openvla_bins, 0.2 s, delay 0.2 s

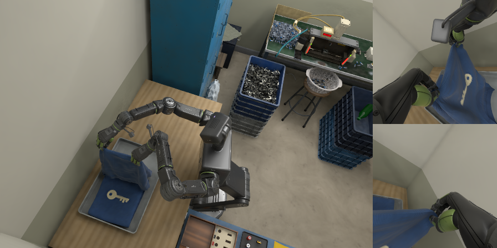R -478 135 1467, -39 68 62, -68 24 -69, 1, tips 18 43 122, 25 61 126, 4 58 127, -13 50 121, -28 52 110. L -280 201 1444, -25 58 77, 85 -25 46, 0, tips 17 -47 122, 17 -60 126, 4 -56 125, -13 -51 121, -27 -52 109. Base. Camera 2490, 9 -53 -84

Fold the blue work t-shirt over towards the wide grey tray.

132 114 133 128 128 128 0 128 128 128 128 128 128 128 128 128 128 128 128 128 128 128 132 114 132 128 128 128 0 128 128 128 128 128 128 128 128 128 128 128 128 128 128 128 128 128 128
